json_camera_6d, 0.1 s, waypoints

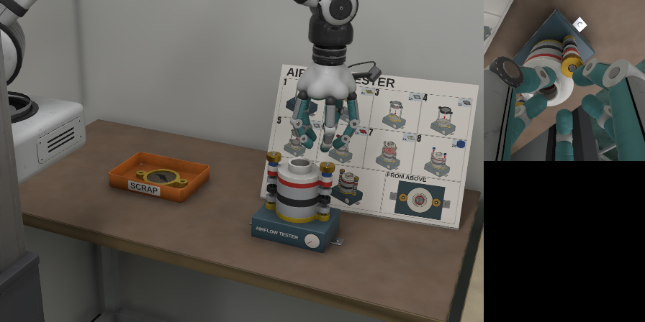R 150 -41 1288, -3 92 40, -54 33 -78, 37, tips 0 -27 146, 25 -8 147, 16 21 146, -16 22 147, -25 -8 147. Camera 690, 2 -91 -40
{"arm": {"position": [0.150, -0.041, 1.288], "rotation": [0.843, 0.237, -0.483, -0.537, 0.326, -0.778], "gripper": 0.037, "thumb": [0.000, -0.027, 0.146], "index": [0.025, -0.008, 0.147], "middle": [0.016, 0.021, 0.146], "ring": [-0.016, 0.022, 0.147], "little": [-0.025, -0.008, 0.147]}}

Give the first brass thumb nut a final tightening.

{"arm": {"position": [0.137, -0.044, 1.292], "rotation": [0.997, -0.004, 0.071, 0.066, 0.401, -0.914], "gripper": 0.038, "thumb": [0.000, -0.027, 0.146], "index": [0.025, -0.009, 0.147], "middle": [0.016, 0.021, 0.146], "ring": [-0.016, 0.022, 0.147], "little": [-0.026, -0.008, 0.147]}}
